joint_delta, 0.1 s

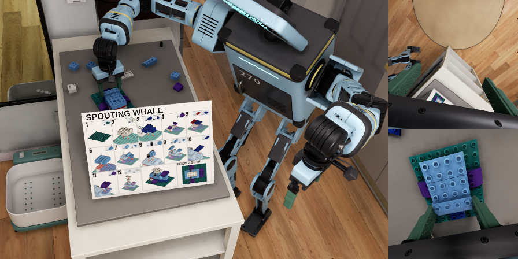R joints -37 103 56 103 94 -82 -46, 446 -477 75, -1 0 -100, 94 -34 -1, 62. L joints 151 34 -106 44 107 -114 -86, 583 395 380, 0 0 -100, 100 -10 0, 110. Torso joints 414. Base. Camera 1285 542 1296, -55 -39 -74, -63 77 6

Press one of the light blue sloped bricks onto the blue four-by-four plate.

R496501497501498507501490 L500500500499500500500500
